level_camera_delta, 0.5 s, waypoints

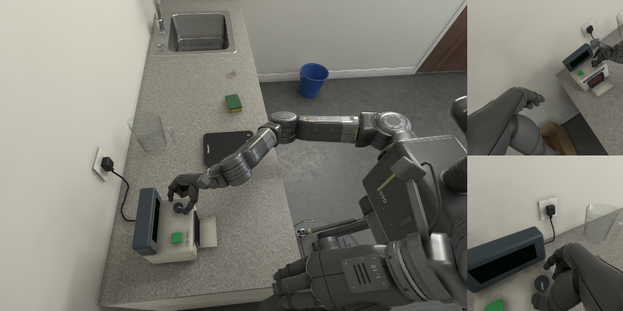R -157 665 279, -42 75 -51, -77 1 64, 29, tips 15 16 124, 15 77 125, 6 44 74, -10 40 66, -21 39 60. L 134 408 52, 0 100 0, 100 0 10, 96, tips 15 12 123, 21 -106 124, 4 -106 125, -13 -107 122, -28 -104 102. Camera 808, 1 82 57, 100 -1 0

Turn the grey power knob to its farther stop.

R499510499500499501498t500504500i500498500m500500500r500499500l500499500 L500500501500500500500
